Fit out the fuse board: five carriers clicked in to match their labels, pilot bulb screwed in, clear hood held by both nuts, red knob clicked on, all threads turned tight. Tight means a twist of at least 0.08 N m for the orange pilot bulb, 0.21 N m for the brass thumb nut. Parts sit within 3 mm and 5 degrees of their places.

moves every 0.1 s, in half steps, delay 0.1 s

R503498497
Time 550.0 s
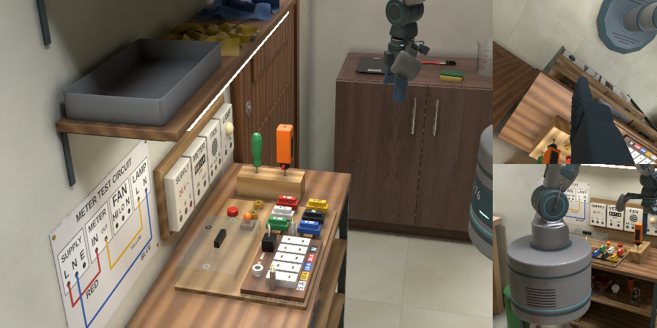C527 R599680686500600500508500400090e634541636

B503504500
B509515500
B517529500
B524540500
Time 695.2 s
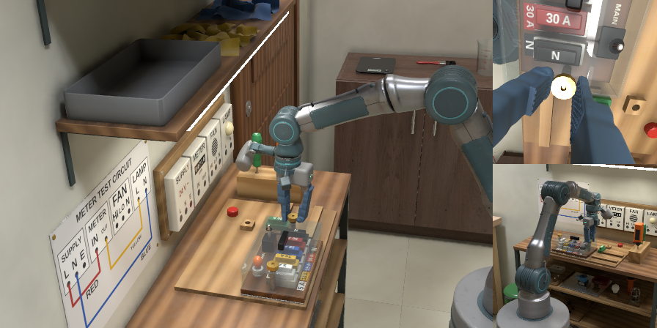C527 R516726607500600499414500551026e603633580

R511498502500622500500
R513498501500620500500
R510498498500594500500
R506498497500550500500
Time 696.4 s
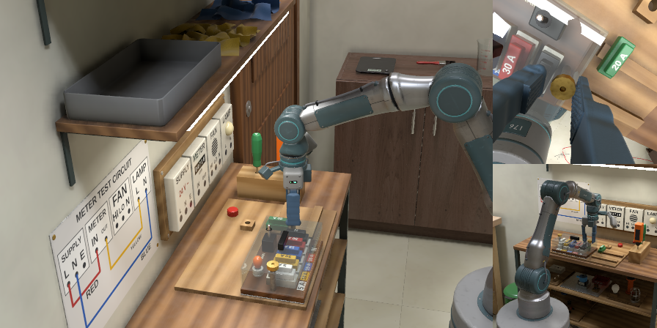C527 R519726608500600500504500600034e605632580

R497496500500474500500
R494496500500446500500
R490498499500414500500
R487498494500390500500
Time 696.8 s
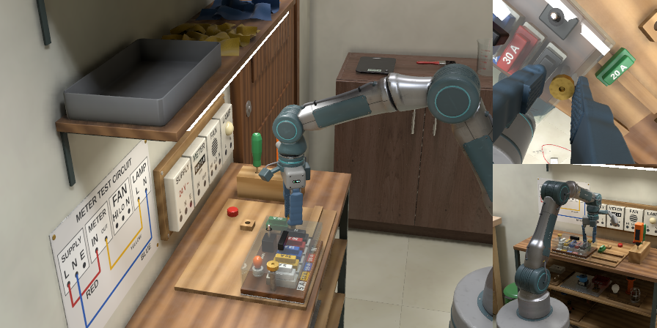C527 R518726609500600500477500597034e605632580

R487496488500382500500
R491496486500382500500
R495496485499384501500
R496498483499384501500
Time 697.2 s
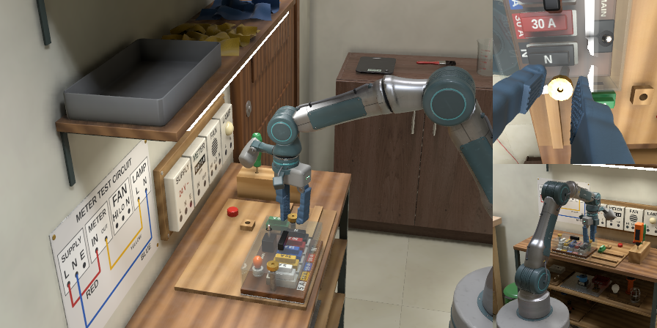C527 R515726607501600500413501549034e602633580

R500498482499382501500
R503498481499382501500
R508496483499382501500
R509496484500384500500
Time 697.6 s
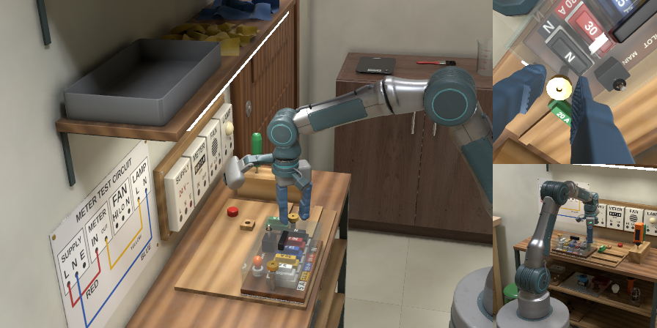C527 R515726603500600500406500467034e602633579

R513496485500384500500
R515496489500382500500
R518498492499382501500
R518498495500382500500
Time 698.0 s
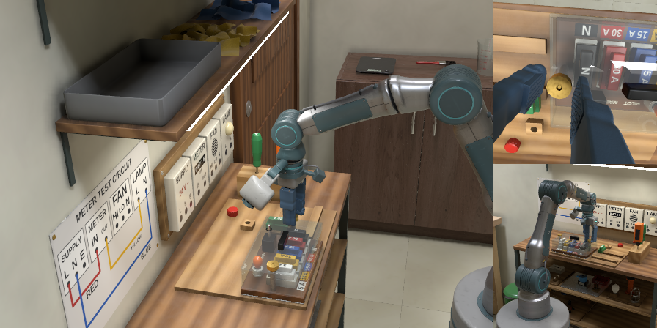C527 R517725601500600500462500408034e605632577

R518498498500384500500
R518496500499384499500
R517498505499384499500
R516498509501382499500
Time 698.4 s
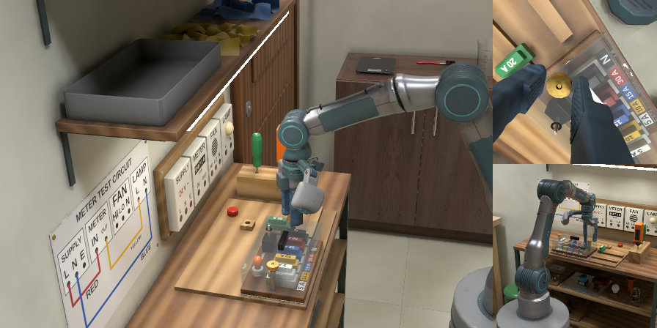C527 R521725601500600499543500410034e608630577

R513498512501382499500
R511496512500382500500
R508498515500382500500
R505498515500382500500
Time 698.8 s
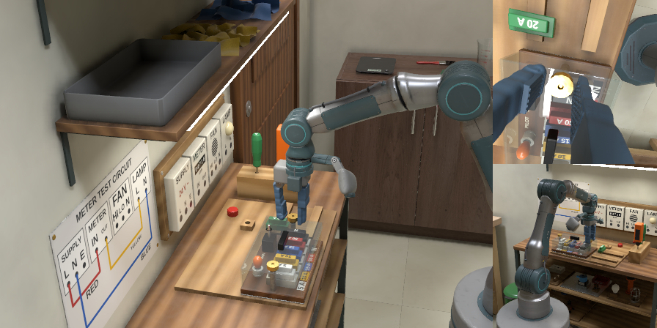C527 R523726603500600499593500463034e609630578

R499498516500384500500
R495496514501384501500
R494496513501382501500
R495498509503400500500
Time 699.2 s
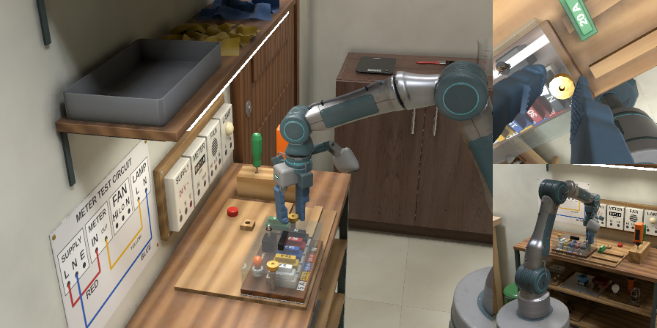C527 R522726607500600499590501544034e608630579

R494500503503432500500
R497498497501464501500
hold
R501496499500498500500
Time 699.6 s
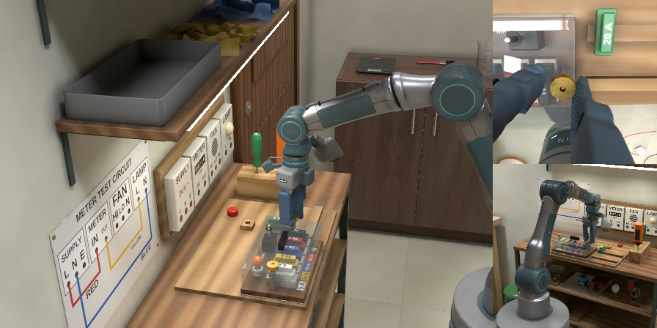C527 R521726608500600500553500584034e607631580

hold
R501498499
R503498497500500500486
hold
hold
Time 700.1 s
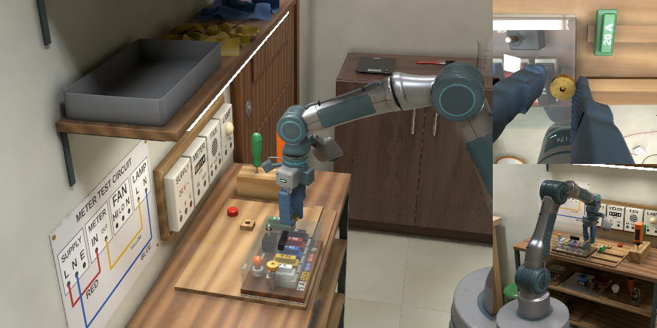C527 R521726608500600500553500584034e607631580

hold
hold
hold
R504498496499526501493
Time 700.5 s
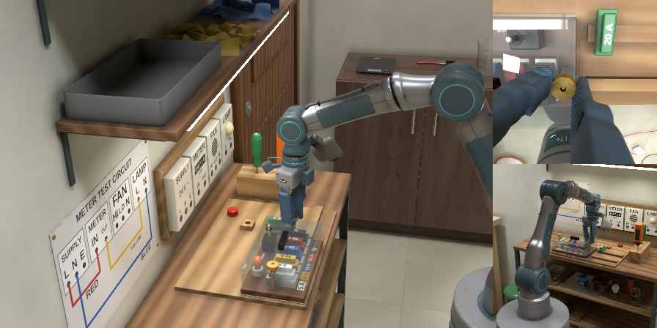C527 R521726608501600500553500585026e606631579

R508498491499572501504
R509498487499606501500
R508498485499616501500
R506498484499618501500
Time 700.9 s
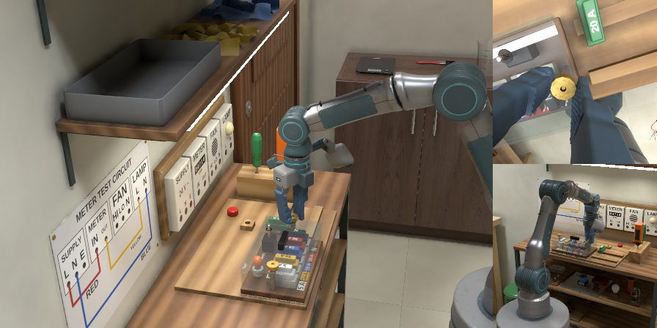C527 R522726607500600500584500554026e608630579

R502498483499618501500
R499498483499618501500
R498498485499618501500
R495498485499620501500
